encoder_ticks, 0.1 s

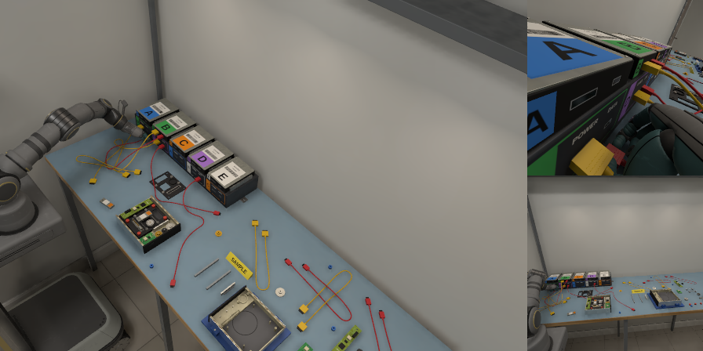R joints -10 71 33 60 92 -73 -22, 638 144 -1, 49 2 -87, 13 -99 5, 4, tips 14 27 90, 15 50 91, 6 37 57. Torso joints 564. Base. Camera -26 -1078 1203, 54 45 -72, 71 -70 10
1931,2859,2424,2732,3092,1220,1802,4,14,27,90,15,50,91,6,37,57,564,0,0,2048

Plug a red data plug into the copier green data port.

1929,2858,2425,2728,3098,1209,1805,0,15,32,88,16,44,88,6,37,54,564,0,0,2048
